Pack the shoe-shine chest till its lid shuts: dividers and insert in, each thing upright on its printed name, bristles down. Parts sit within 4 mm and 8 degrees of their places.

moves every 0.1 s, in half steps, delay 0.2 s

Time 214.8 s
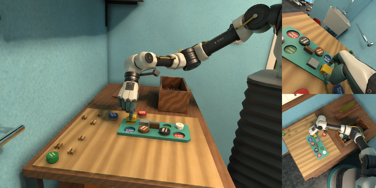C520 R494594433500600500486500401013t515527624i515565625m507545563r490543556l478542551e565541495

hold
R502502499
R502510499503500500500
R502516499
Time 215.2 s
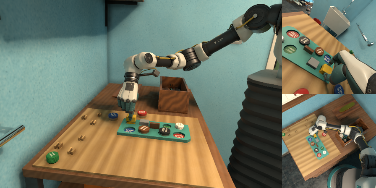C520 R494594433500600500486500401013t515527624i515565625m507545563r490543556l478542551e565541495

R502514499
R502506499
hold
R503500500
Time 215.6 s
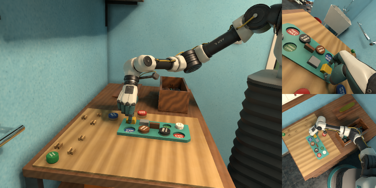C520 R493597432500600501486501401013t515527624i515565625m507545563r490543556l478542551e565543492

hold
Rt501508498i501492498
Rt500503500i500497500
Rt500499500i500501500
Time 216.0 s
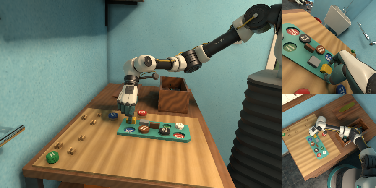C520 R493597432500600501486501401013t515527624i515565625m507545563r490543556l478542551e565543492

Rt500497500i500503500
Rt500497500i500503500
Ri500502500
Rt500499500i500502500m500499503r500499502l500499501
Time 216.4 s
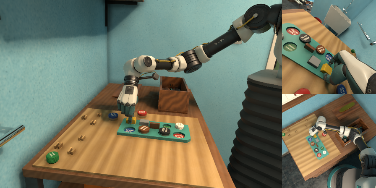C520 R494598433500600501486501401016t514525624i515567625m507545563r490543556l478542551e565543492

Ri500502500m500499506r500500504l501498505
R503494500r500499504l500499503
R502480499m499500506r500497504l501498504
R502464499m499500506r500497504l501498503
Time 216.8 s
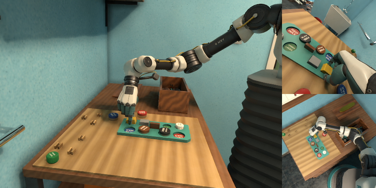C520 R494598433500600501486501401018t514523624i515570625m507543567r490543559l478540554e565544492

R502460499r500499505
R503468500l500500502
R504480499r500500502
Rr500500501l500500501
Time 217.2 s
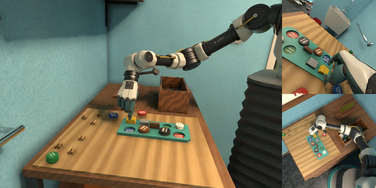C520 R493591432500600501486501401019t514523624i515571625m506543573r490540564l479538557e564541494

Rl500500501
hold
Rm500500501
hold
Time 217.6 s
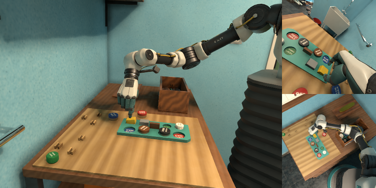C520 R494590433500600501486501401019t514523624i515571625m506543573r490540566l478539559e564539496

R502496499
R500496497
hold
hold
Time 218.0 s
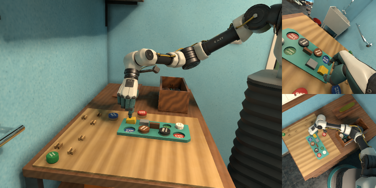C520 R493590432500600501486501401018t514523624i515571625m506543574r490540566l478539559e564540495

hold
R486490511500506500500t501488500i500512500
R466482522500514500500t501486500i500513500
R444474536498522501500
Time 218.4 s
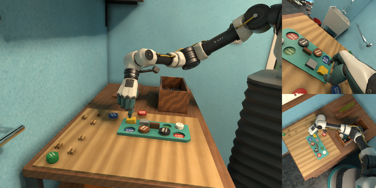C520 R493590432500600501486501401019t514523624i515571625m506543574r490540566l478539559e564540495

R430472544498528501500
R429478545500528500500t500499500
R441492538500524500500
R465510521500514500500
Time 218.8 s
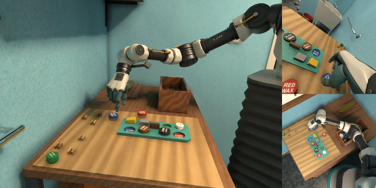C520 R480585441500600500469500405039t515510624i515584625m506543574r490540566l478539559e560536494

R488520507501506502500
R502514499
hold
hold
